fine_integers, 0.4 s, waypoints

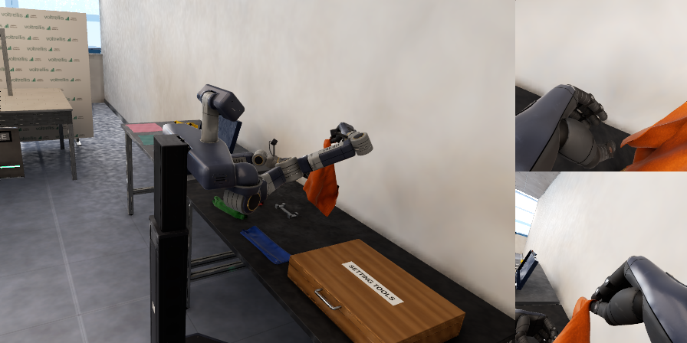R 577 -21 1341, 3 76 -64, 45 57 69, 0, tips 15 40 125, 20 52 126, 3 50 125, -12 47 122, -27 49 109. L 560 113 1142, 27 -94 -20, -96 -27 -1, 32, tips 15 -24 124, 21 -70 125, 4 -71 126, -13 -71 122, -27 -73 110. Base. Camera -475 -1376 1799, 43 83 -35, 90 -43 8
57665,-2072,134125,-6381,-26293,-12338,0,1460,3988,12495,2001,5198,12608,287,4974,12530,-1233,4658,12168,-2731,4905,10931,56036,11252,114157,15735,-12014,12972,3182,1508,-2364,12417,2094,-7025,12529,396,-7067,12554,-1288,-7062,12190,-2718,-7258,10958,0,0,0

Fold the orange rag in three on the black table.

57642,-2084,134141,-6378,-26295,-12344,0,1695,6313,11554,1945,3837,12070,408,4444,12270,-1233,4651,12168,-2798,4838,10922,56311,7941,114236,16362,-11519,13225,3189,1520,-2351,12419,2092,-7008,12527,398,-7071,12550,-1286,-7066,12187,-2712,-7275,10958,40,2,0
